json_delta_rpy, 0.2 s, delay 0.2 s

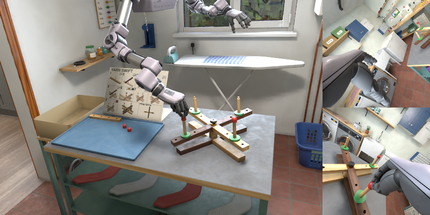R 492 -488 192, 22 16 -96, 95 21 25, 2, tips 16 41 123, 21 57 126, 5 59 126, -11 40 66, -27 38 59. L 419 316 436, 42 2 -91, -80 47 -36, 96, tips 15 12 123, 26 -105 124, 5 -106 125, -16 -106 122, -40 -102 103. Base. Camera 1069 -1346 691, -57 71 -41, 80 60 -7

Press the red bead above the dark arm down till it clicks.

{"right": {"position": {"x": -2.3, "y": 0.3, "z": -3.9}, "grip": 0.00, "thumb": {"thumb_x": -0.4, "thumb_y": 2.0, "thumb_z": -0.6}, "index": {"index_x": 0.2, "index_y": -1.3, "index_z": -0.3}, "middle": {"middle_x": 0.0, "middle_y": -1.1, "middle_z": -0.6}, "ring": {"ring_x": -0.1, "ring_y": 0.0, "ring_z": -2.8}, "little": {"little_x": 0.0, "little_y": 0.0, "little_z": -1.0}}}
